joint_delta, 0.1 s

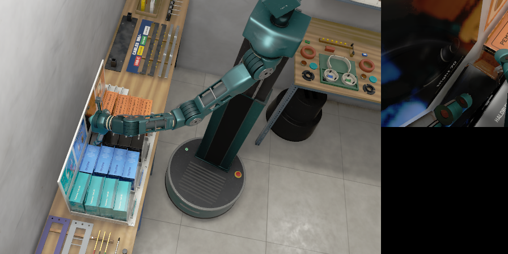R joints 42 39 65 -54 -50 -145, 453 -528 206, -13 -59 -80, -37 78 -51, 120, tips 0 35 135, 75 43 151, -73 42 152. Torso joints 799. Base. Camera 1097 7 1594, -52 -10 -85, -42 90 15

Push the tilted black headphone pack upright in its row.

R488515461473504536506t500500500i500500500m492504496 B500500500
